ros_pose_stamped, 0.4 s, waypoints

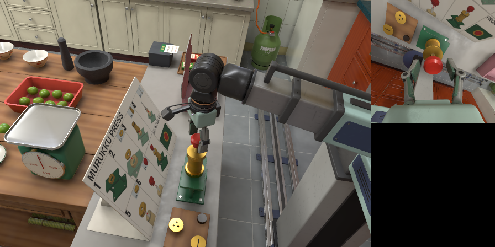R -48 -581 227, 0 0 -100, -88 -47 0, 62. Base. Camera 506 -571 826, -71 -6 -70, -14 99 5
pose: {position: {x: -0.0483, y: -0.5810, z: 0.2272}, orientation: {x: 0.857, y: -0.516, z: 0.000, w: 0.002}}
gripper: {position: 0.0619}
base: {forward: 0.0000, left: 0.0000, turn_left: 0.000}

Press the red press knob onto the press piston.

pose: {position: {x: -0.0481, y: -0.5808, z: 0.2388}, orientation: {x: 0.857, y: -0.516, z: 0.000, w: 0.001}}
base: {forward: -0.0001, left: 0.0000, turn_left: 0.000}
